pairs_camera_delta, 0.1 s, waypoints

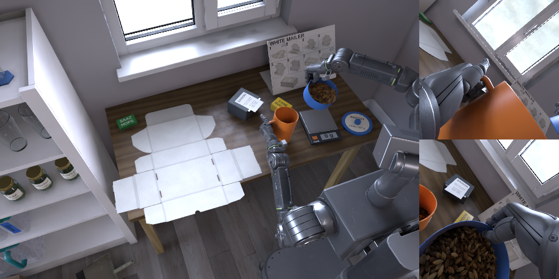R 431 -244 1418, 3 59 80, -67 -59 46, 0, tips 13 33 104, 18 44 106, 3 43 105, -10 39 102, -24 40 92. L 277 -95 1434, 45 -80 39, 89 39 -23, 0, tips 45 -84 65, 19 -38 47, 4 -37 44, -10 -35 39, -24 -36 47. Base. Camera 1261, -3 -57 -82

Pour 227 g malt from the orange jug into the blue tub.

R: position x=-61 y=-22 z=-31 rotation rx=+4.7 ry=-4.1 rz=+1.3 grip=+1 thumb thumb_x=+2 thumb_y=+28 thumb_z=-15 index index_x=-2 index_y=-19 index_z=-9 middle middle_x=+1 middle_y=-6 middle_z=-3 ring ring_x=+1 ring_y=-3 ring_z=-2 | L: position x=-1 y=+0 z=+0 rotation rx=+0.0 ry=-0.1 rz=+0.1 thumb thumb_x=+1 thumb_y=+0 thumb_z=+0 index index_x=+0 index_y=-1 index_z=+1 middle middle_x=+0 middle_y=-2 middle_z=+1 ring ring_x=+0 ring_y=-1 ring_z=+0 little little_x=+0 little_y=+0 little_z=+0 | base forward=+0 left=+0 turn_left=+0.0
